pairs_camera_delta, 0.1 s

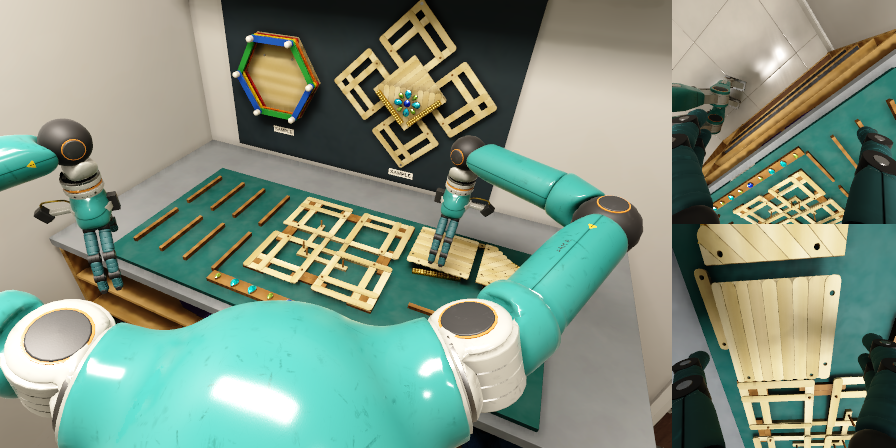R 265 38 992, -4 79 61, -44 54 -72, 126, tips 0 -89 137, 12 88 138, -12 88 138. L -423 59 776, -3 79 61, -37 -58 73, 126, tips 0 88 138, 12 -86 139, -12 -87 139. Base. Camera 1507, 2 -80 -60

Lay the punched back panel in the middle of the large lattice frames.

R: position x=+0 y=+2 z=+3 thumb thumb_x=+0 thumb_y=+0 thumb_z=+0 index index_x=+0 index_y=-1 index_z=+0 middle middle_x=+0 middle_y=-1 middle_z=+0 | L: position x=+0 y=+0 z=+0 thumb thumb_x=+0 thumb_y=+0 thumb_z=+0 index index_x=+0 index_y=+0 index_z=+0 middle middle_x=+0 middle_y=+0 middle_z=+0 | base forward=+0 left=+0 turn_left=+0.0
